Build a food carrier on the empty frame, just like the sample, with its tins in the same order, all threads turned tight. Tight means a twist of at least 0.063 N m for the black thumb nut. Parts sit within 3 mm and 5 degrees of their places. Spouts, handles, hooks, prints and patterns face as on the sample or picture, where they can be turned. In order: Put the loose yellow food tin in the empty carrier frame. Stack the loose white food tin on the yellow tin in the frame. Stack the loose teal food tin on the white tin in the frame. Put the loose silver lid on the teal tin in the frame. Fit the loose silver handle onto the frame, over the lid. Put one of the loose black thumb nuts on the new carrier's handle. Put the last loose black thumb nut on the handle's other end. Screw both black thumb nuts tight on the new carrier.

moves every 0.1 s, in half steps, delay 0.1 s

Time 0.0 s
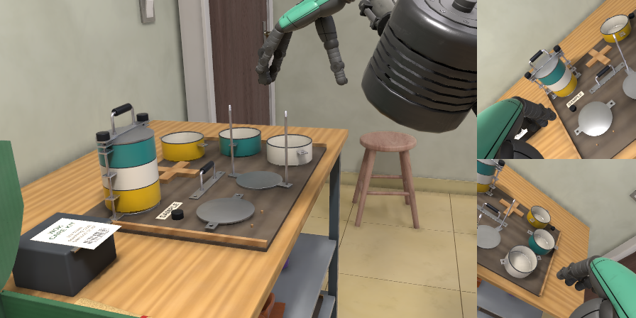C519 R590522522501600500410500544096t515488623i521606624m504606625r487607622l472604602e691501530 L526534442500600500590500457096t515512623i521394624m504394625r487393622l472396602e542517351

hold
B501497502
B502491507
B504482513
B507472520
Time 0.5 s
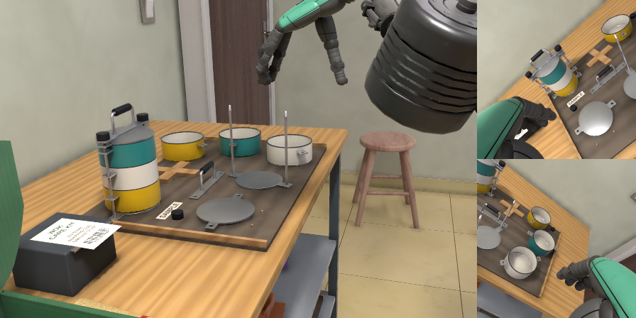C519 R589522523501600501410500543096t515488623i521606624m504606625r487607622l472604602e690501532 L526534441500600500591500458096t515512623i521394624m504394625r487393622l472396602e542517352

B510463526
B512455532
B513449537
B515443542
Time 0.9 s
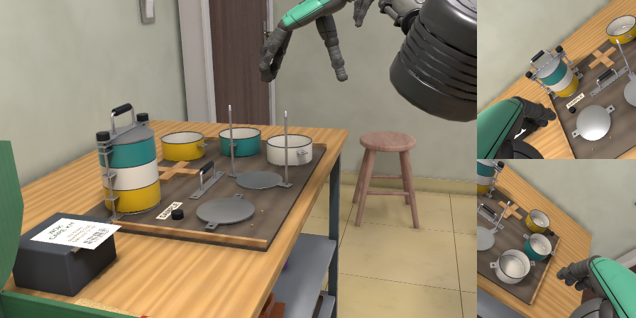C519 R583522536501600501406500535096t515488623i521606624m504606625r487607622l472604602e684501550 L527534449500600500594500466096t515512623i521394624m504394625r487393622l472396602e550517359

R501500502 B517439545
B518435547
B518433549
B518433550
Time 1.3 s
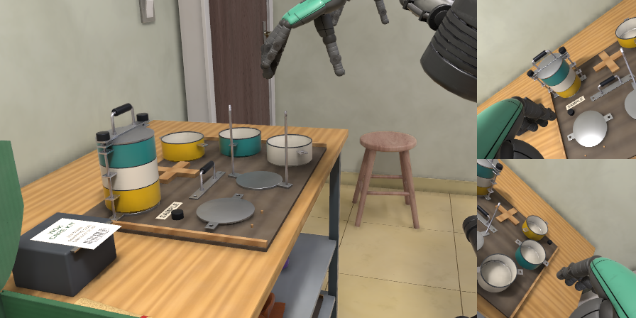C519 R572522553501600501402500522096t515488623i521606624m504606625r487607622l472604602e670501579 L528534460500600500598500479096t515512623i521394624m504394625r487393622l472396602e562517373

B519433549
B518435547
B517438545
B515443542
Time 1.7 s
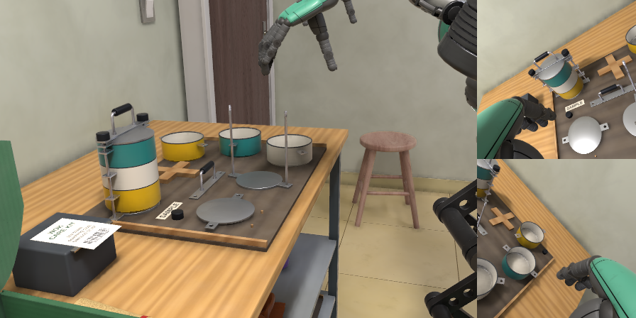C519 R557522570500600501400500508096t515488623i521606624m504606625r487607622l472604602e650501610 L527534471500600500600500493096t515512623i521394624m504394625r487393622l472396602e573517391

B514448538
B512455533
B510462528
B507471522
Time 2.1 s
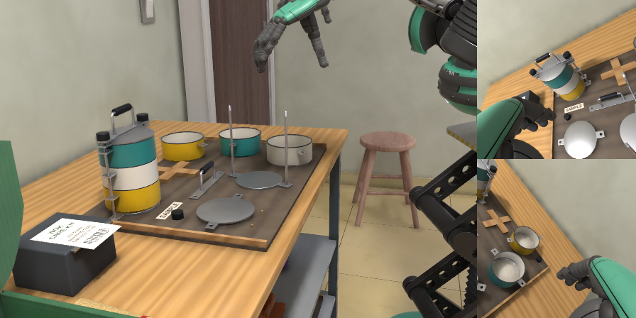C519 R544522581500600500400501497096t515488623i521606624m504606625r487607622l472604602e632501632 L525534480500600500600500504096t515512623i521394624m504394625r487393622l472396602e580517405

B505480515
B502489508
hold
L503498495
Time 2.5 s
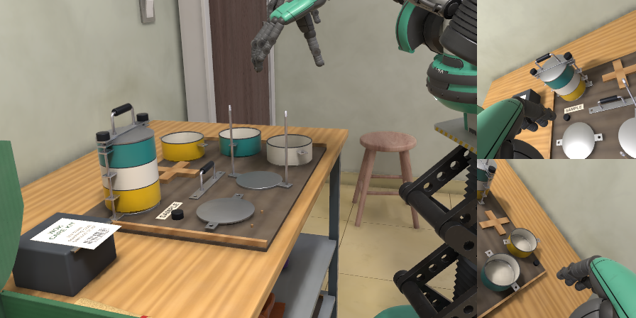C519 R539522585501600501400501493096t515488623i521606624m504606625r487607622l472604602e623501641 L524534482500600500600500508096t515512623i521394624m504394625r487393622l472396602e583517411

hold
hold
hold
hold
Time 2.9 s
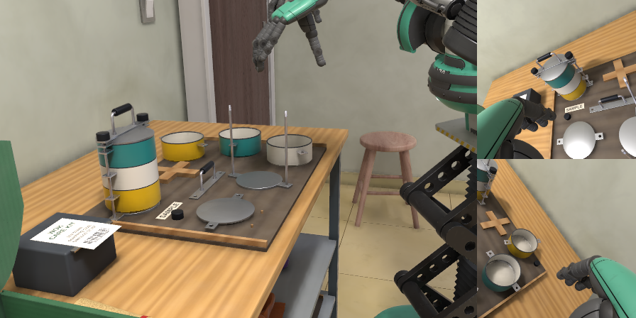C519 R540522584500600501400500493096t515488623i521606624m504606625r487607622l472604602e623501641 L525534482500600500600500508096t515512623i521394624m504394625r487393622l472396602e583517411

R499498502
R496498507496502501500
R492500517492504502500e500522508
R485502529488506503500e501530510
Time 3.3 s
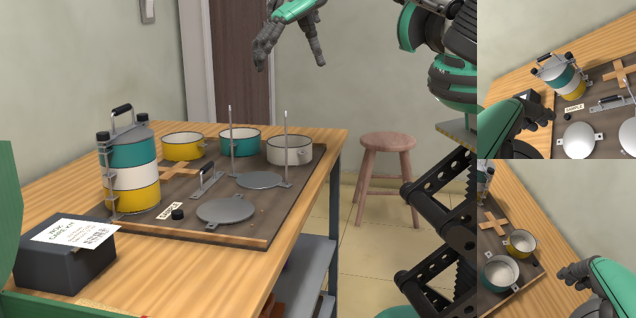C519 R539522585500600499400500494096t515488623i521606624m504606625r487607622l472604602e623502641 L525534482500600500600500508096t515512623i521394624m504394625r487393622l472396602e583517411

R481506536486508502500e497540513
R475510538482508503500e492552515
R468516535480508501500
R463522531480508501500
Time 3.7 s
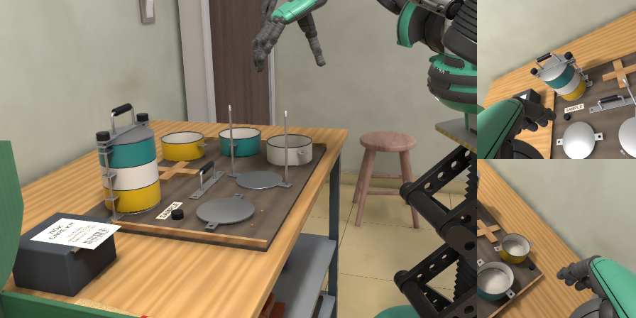C519 R534524592498599487400498499096t515488623i521606624m504606625r487607622l472604602e622511644 L525534482500600500600500508096t515512623i521394624m504394625r487393622l472396602e583517411

R456530522479504499500e467562507
R450534507481500499500e453566502
R444538490485498498500e441562495 Le499500498
R439540473489494497500e433552489
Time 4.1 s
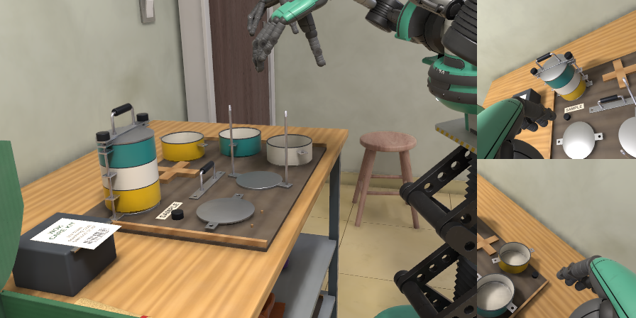C519 R524530594498596472400499502096t515488623i521606624m504606625r487607622l472604602e615524645 L525534482500600500600500508096t515512623i521394624m504394625r487393622l472396602e583517411

R438536453493490498500e422538480
R439536436497486497500e418528472
R440528425504486499500e419512468
R445522419511486501500e422498463
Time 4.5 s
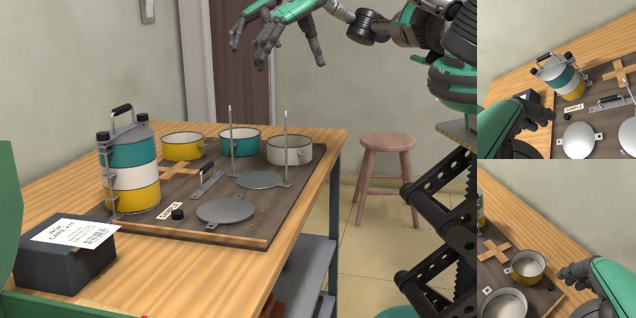C519 R511537583504595468400501493096t515488623i521606624m504606625r487607622l472604602e599533641 L525534482500600500600500508096t515512623i521394624m504394625r487393622l472396602e583517412

R453516417515484502500e422490457
R457508418518484504500e433478458
R464506427520488505500e441470458
R471502437522490506500e450468460
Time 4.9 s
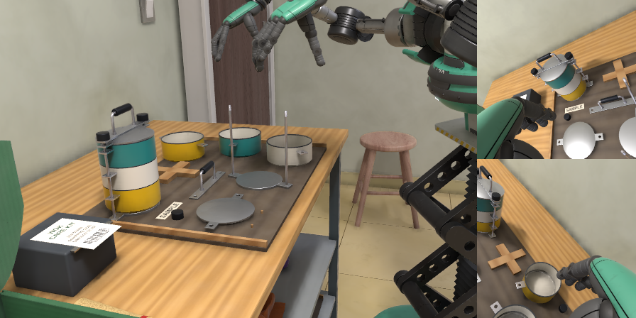C519 R501540566505598480402502482096t515488623i521606624m504606625r487607622l472604602e582531632 L525534482500600500600500508096t515512623i521394624m504394625r487393622l472396602e583517412

R477498446522492506500e462466465
R480498458518494506500e471468470
R485496469516494506500e476474473
R490496480512496505500e485482481
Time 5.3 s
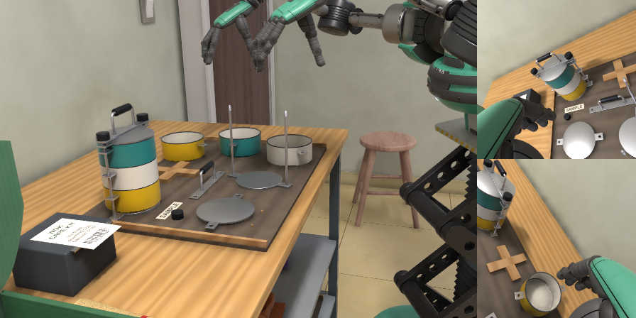C519 R496540557502600495403501477096t515488623i521606624m504606625r487607622l472604602e573524624 L525534482500600500600500508096t515512623i521394624m504394625r487393622l472396602e583517412

R495496489507498502500e491488488
R499498496502500501500
hold
hold
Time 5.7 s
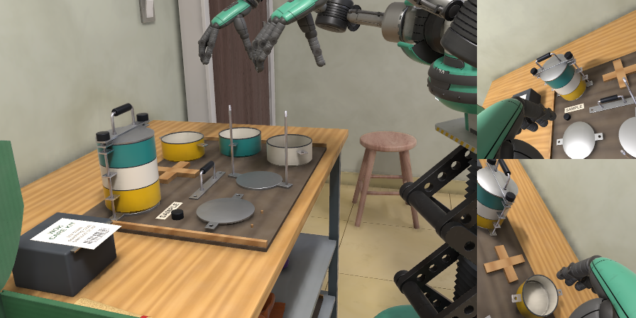C519 R495540555500600500403500475096t515488623i521606624m504606625r487607622l472604602e571521621 L525534482500600500600500508096t515512623i521394624m504394625r487393622l472396602e583517412

hold
Rt500497499i500504498m500501499
Rt500490495i500512494m500508496r500504498l500502499
Rt500482489i500519487m500516490r500512493l499507495
Rt501480486i500521485m500517488r500516490l499513490
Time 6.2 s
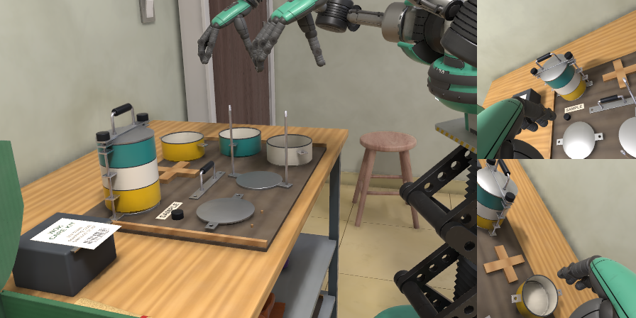C519 R495540555500600500403500475096t515481620i521610622m504611623r487609621l472605602e571521621 L525534482500600500600500508096t515512623i521394624m504394625r487393622l472396602e583517412

Rt500486488i500514488m500516487r500516488l499515487
Rt498492493i500508492l498514486
Rt497497497i500503497r500508493
Rt500499499
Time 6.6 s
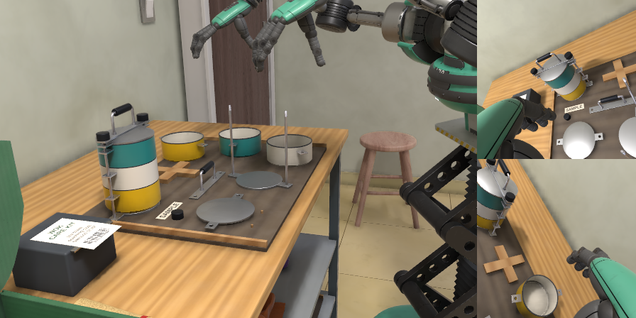C519 R495540555500600500403500475096t514464607i521629608m504629609r487626608l470621588e571521621 L525534482500600500600500508096t515512623i521394624m504394625r487393622l472396602e583517412

R498500501t501502501i500498502m500498502r500498502l501497503
R490510501500496500500t502504504i500495504m500496504r500495504l502496504 L499506490
R478526502500492500500t501504504i500495504m500496504r500495504 L498516476500502500500
R459550503500484500500t500504504i500495504m500495504r500495504 L494532454500506500500
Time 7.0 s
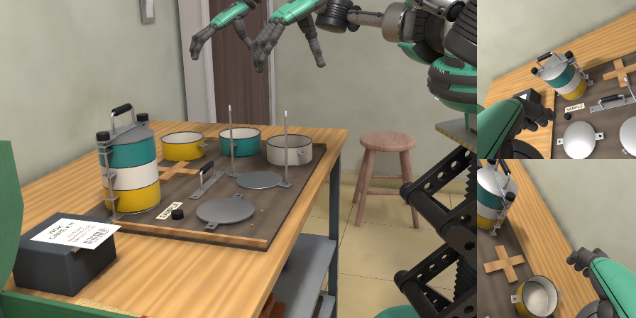C519 R493541555500600500404500473096t515466609i521626610m504627611r487626609l472617593e571521621 L524535481500600500600500508096t515512623i521394624m504394625r487393622l472396602e583517411

R441570503500476500500t500504503i500496504m500495504 L493544434500508500500
R431582504500474500500t500504503i500496504 L491550422500508500500
R427586505500474500500t500504502i500497502 L492550423500508500500e564522454
R427586505498472501500t500501500 L493538442500506500500
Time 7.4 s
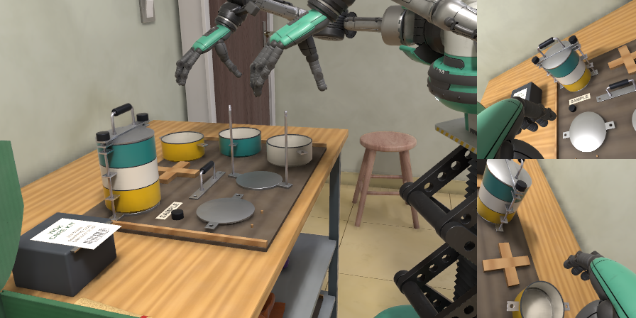C519 R481556555501600500409501458096t515471613i521621615m504622615r487622612l472616593e568527617 L523544467500600500600500502096t515512623i521394624m504394625r487393622l472396602e593523402

R427586507499472502500t500506503i500495502m500497501 L496524462498504501500
R429586507499472502500t500501501i500501500m500499501 L497512482
R433584506501474502500t500502501i500498501m500498500
R455568504501480502500t500508504i500494502m500496501
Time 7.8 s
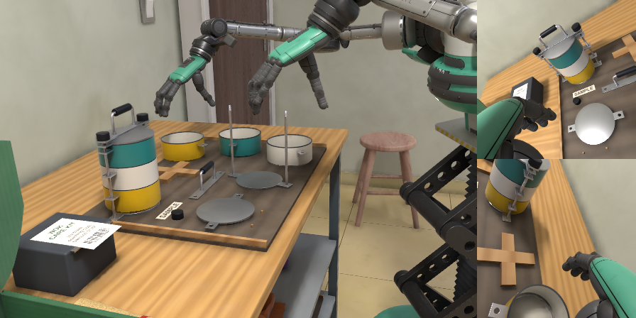C519 R465574556502600499420501440096t515475615i521619616m504620616r487622612l472616593e561535606 L522549460499600499600501499096t515512623i521394624m504394625r487393622l472396602e600526398

R480548501501486502500t500498499i500500499m500501500
R496524499i500504499
R500506500
Ri500502499
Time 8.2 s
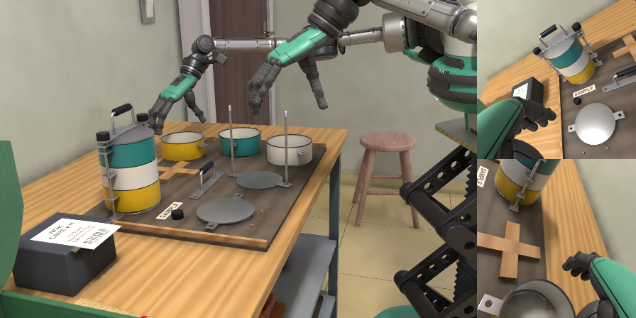C519 R461583556501600500426501433096t515474615i521620615m504620617r487622612l472616593e557538596 L522549459499600499600501500096t515512623i521394624m504394625r487393622l472396602e600526398

hold
R500500500
L502500499
R502504499
R504512499
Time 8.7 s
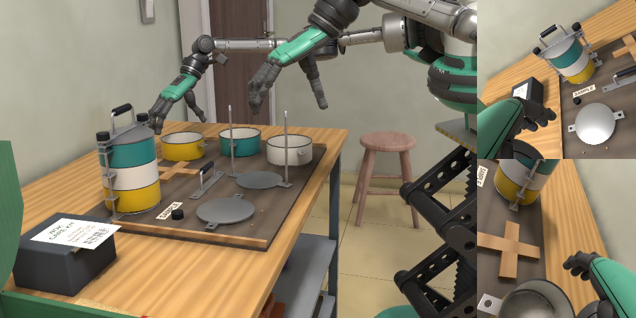C519 R461583557501600500426501433096t515473614i521620615m504621616r487622612l472616593e557539597 L522549459500600499600500500096t515512623i521394624m504394625r487393622l472396602e600526398

R504526499500498500500e503506505
R504538501e503510505
R502538501e502514499
R502530499
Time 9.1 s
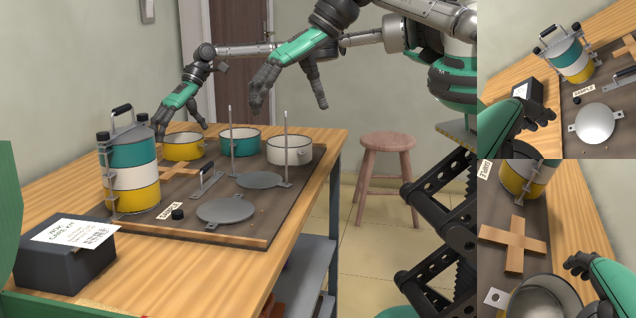C519 R462589557501600500426501432096t515473614i521620615m504621616r487622612l472616593e557540597 L522549459500600499600500500096t515512623i521394624m504394625r487393622l472396602e600526398

R502516499
hold
R500500500
hold
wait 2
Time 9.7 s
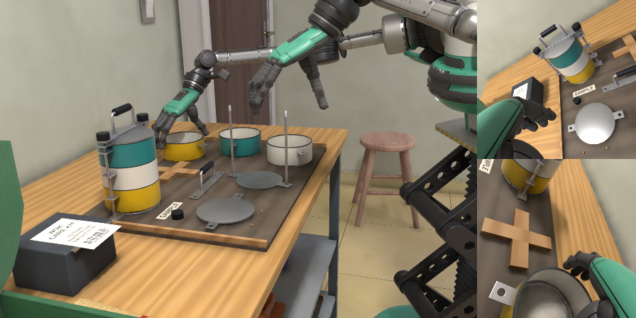C519 R462592557501600500426501432096t515473614i521620615m504621616r487622612l472616593e558542597 L522549459500600499600500500096t515512623i521394624m504394625r487393622l472396602e600526398

hold
R502498499
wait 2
Rt500502501i500499501m500497501r500498502l500497502
Rt500505503i500496503m500495503r500495503l500495504
Rr500495504l500495504
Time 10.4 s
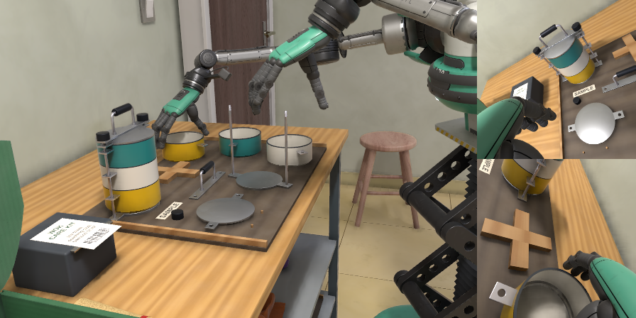C519 R462592556501600500426501432096t515473615i521620615m504620617r487621613l472615594e558542597 L522549459500600499600500500096t515512623i521394624m504394625r487393622l472396602e600526398

Ri500495503m500496503r500495503l499494504
Rt500502501i500495503m500496503r500496503l499493505
Rt500502501i500496503m500496503r500495503l499494504
Rt500503502i500497503m500495503r500495503l500496503
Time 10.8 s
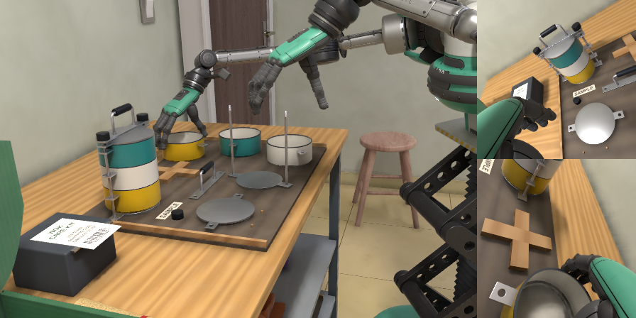C519 R462592556501600500426501432096t515478618i521614619m504615620r488615617l472604602e558542597 L522549459500600499600500500096t515512623i521394624m504394625r487393622l472396602e600526398

Rt500503502i500496503m500495503r500495503
Rt500503502i500499500m500495503r500495503l500497501
Rt500504503m500495502r500495502l500502499
Rt500501500m500495501r500494501l500503498
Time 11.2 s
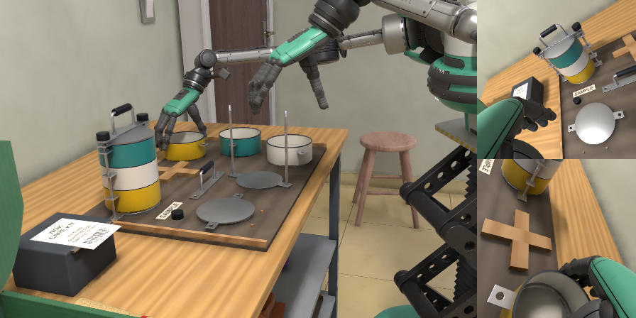C519 R462592556501600500426501432096t515481620i521612621m504609624r488609621l472599605e558542597 L522549459499600499600501500096t515512623i521394624m504394625r487393622l472396602e600526398

Rt500504501i500497501m500499500r500496500l500503499
Rt500509502i500494502m500497500
Rt500514504i500492504m500496501
R500498500t499514503i500492503m500494501r500497501
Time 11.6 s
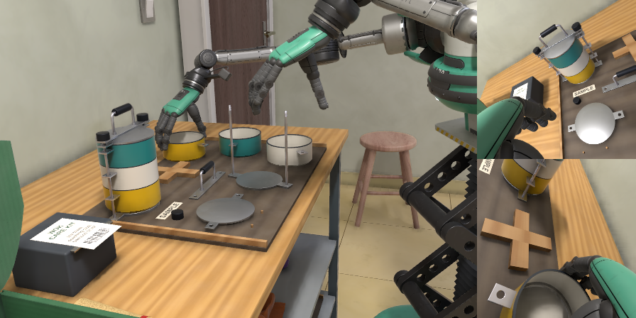C519 R462592556501600500426501432096t516484621i521610621m504608625r488604621l472602603e558542597 L522549459500600499600500500096t515512623i521394624m504394625r487393622l472396602e600526398

R500486500t499511503i500491503m500493501r500495501
R499470498
R499438498t498510502m501492501
R503410497r501496501
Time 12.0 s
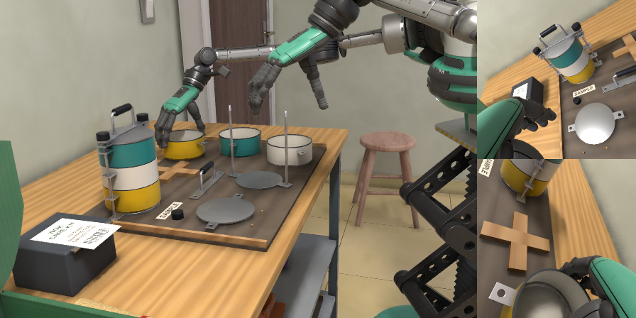C519 R462589556501600500426501432096t516485621i521610622m504608625r487604621l472602604e558541597 L522549460500600499600500500096t515512623i521394624m504394625r487393622l472396602e600526398

R511396493
R516396483
R525400470500498500500e503458512
R537408459e507460517
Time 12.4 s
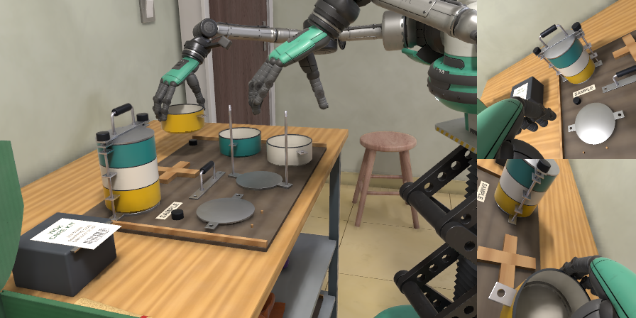C519 R464570555501600500426501432096t516486622i521610621m504608624r488604621l472602604e558533600 L522549460500600499600500500096t515512623i521394624m504394625r487393622l472396602e600526398

R550424447500498500500e510470520
R558436437e509478516
R564450431500496500500t497509502e508484514
R567464426e505488509
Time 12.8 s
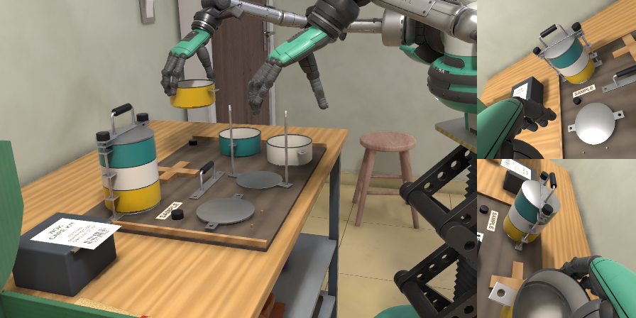C519 R473553544500600500427501432096t516486622i521610621m504608624r488604621l472602604e559527603 L522549459500600499600500500096t515512623i521394624m504394625r487393622l472396602e600525398

R569472426499496498500e501488502
R569472424e499486496
R570472423
R572474423500498500500
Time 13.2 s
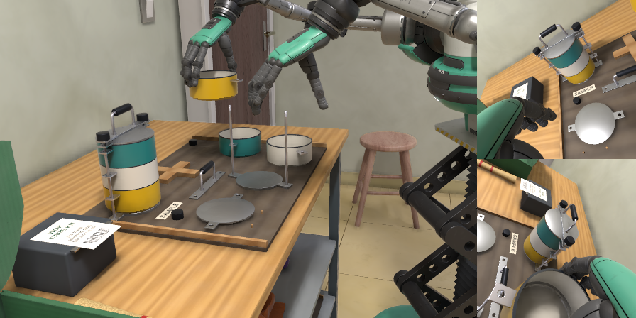C519 R488547529500600501429501430096t515485621i521610622m504608625r488604622l472602604e560524604 L522549459500600499600500500096t515512623i521394624m504394625r487393622l472396602e600526398

R569480426500496500500
R566490428
R554512440
R545534451500498500500
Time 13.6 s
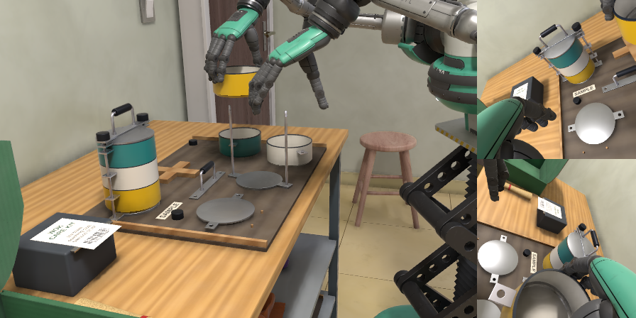C519 R503543513500600501430500429096t515485621i521610622m504608625r488604621l472602604e558522601 L522549459500600499600500500096t515512623i521394624m504394625r487393622l472396602e600526398

R529550467e497516495
R516554483e501516504
R509550494
R503536497i498492503
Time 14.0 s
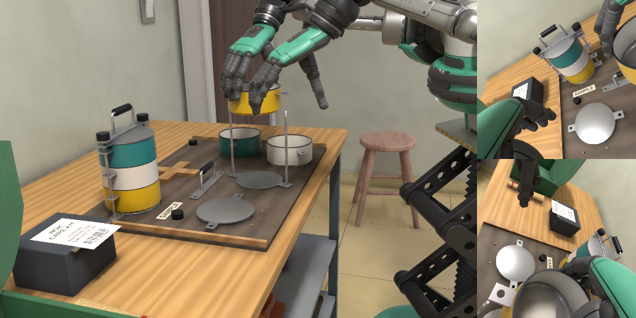C519 R510553506500600501430501428096t515485621i521610622m504608625r488604621l472602604e558524600 L522549459500600499600500500096t515512623i521394624m504394625r487393622l472396602e600526398

R502522499
hold
hold
hold
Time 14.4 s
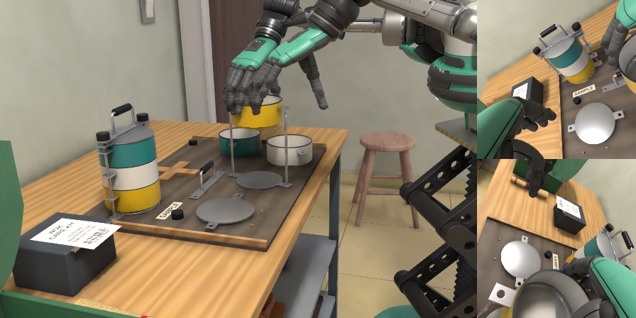C519 R510558505500600501430500428096t515485621i521611622m504608625r488604622l472602604e558527600 L522549459500600499600500500096t515512623i521394624m504394625r487393622l472396602e600525398

R501500502499498498500
R501504502499498496500
R502510501
R502512499t498509502r501495501
R502512499
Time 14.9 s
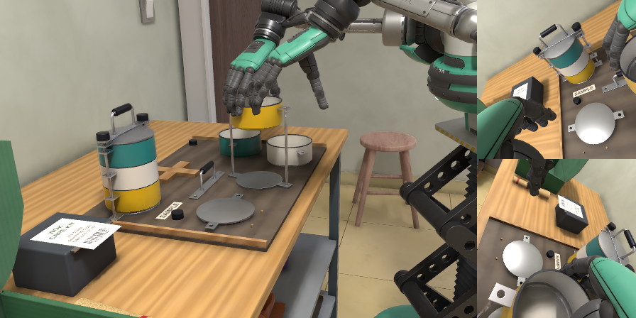C519 R510560505502600500431501428096t515485621i521611622m504608625r488604622l472602604e558528600 L522549459500600499600500500096t515512623i521394624m504394625r487393622l472396602e600525398

R500510500
hold
hold
R502498499
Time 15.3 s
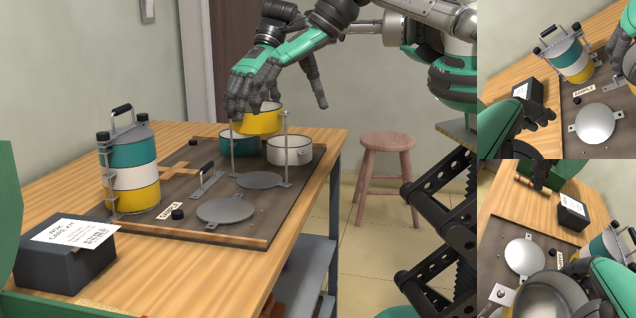C519 R510562505502600500431501428096t515485621i521610622m504608625r488604622l472602604e558529600 L522549459500600499600500500096t515512623i521394624m504394625r487393622l472396602e600525398

hold
R500502500
R500514500
R500532500
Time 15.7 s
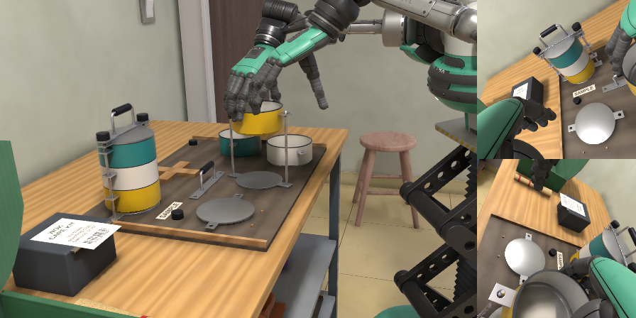C519 R510562505502600500431501428096t515485621i521610622m504608625r488604622l472602604e558529600 L522549459500600499600500500096t515512623i521394624m504394625r487393622l472396602e600525398

R502550499
R502562499500502500500
R502566499e503522505
R502566501501502502500
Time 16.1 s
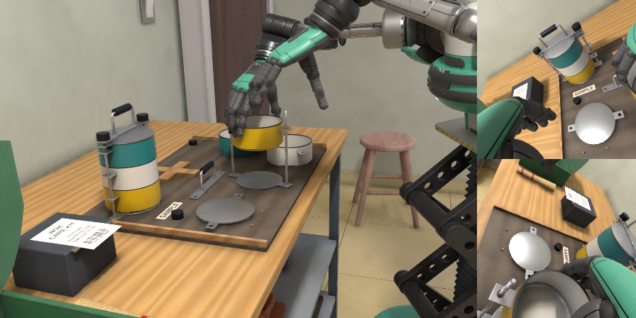C519 R510572505502600500431501428096t515485621i521610622m504608625r488604622l472602604e558533601 L522549459500600499600500500096t515512623i521394624m504394625r487393622l472396602e600525398

R502566501i500492503m500492502
R502564499
R500548500
R501532502
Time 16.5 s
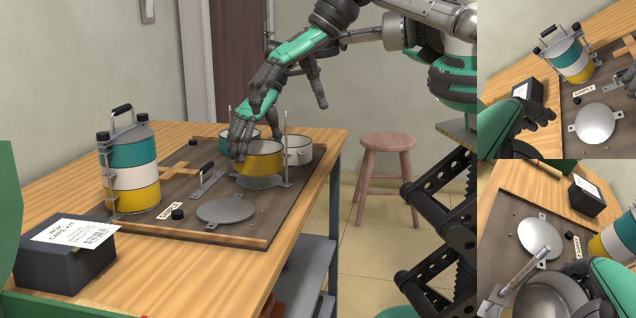C519 R510586505501600500430501429096t515485621i521611622m504608625r488604622l472602604e559539601 L522549459500600499600500500096t515512623i521394624m504394625r487393622l472396602e600526398

R500516500498508501500
R500508500498516501500
R500502500500530500500
R500502500502544499500e492496486
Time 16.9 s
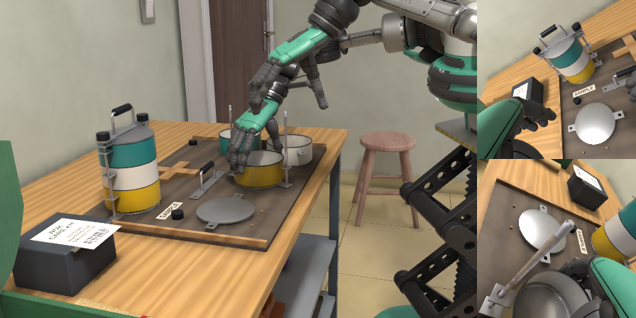C519 R510591505501600499426500433096t515485621i521611622m504608625r488604622l472602604e559541601 L522549459499600499600500500096t515512623i521394624m504394625r487393622l472396602e600526398

R500502500502552499500
R500502500502556499500
R498502501502556499500
R500502500502556499500
